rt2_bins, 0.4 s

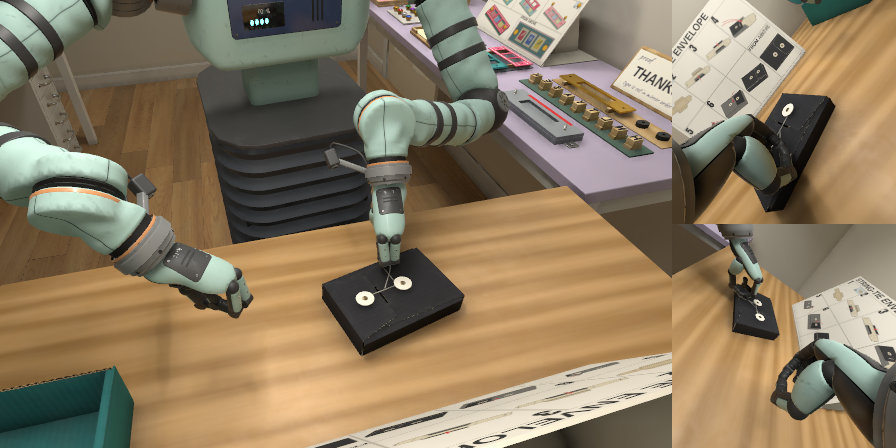R 506 -198 870, -9 6 -99, 53 85 0, 0, tips 14 33 90, 16 42 91, 5 37 57. L 437 36 812, 1 0 -100, -98 21 -1, 0, tips 14 -34 90, 17 -41 92, 6 -37 56. Base. Camera 889 -181 1290, -74 24 -63, 32 95 -2

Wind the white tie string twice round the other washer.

0 128 128 128 128 128 128 255 128 128 128 128 128 128 128 128 128 139 165 127 128 128 128 255 128 128 128 128 127 129 128 129 129 128 128 128
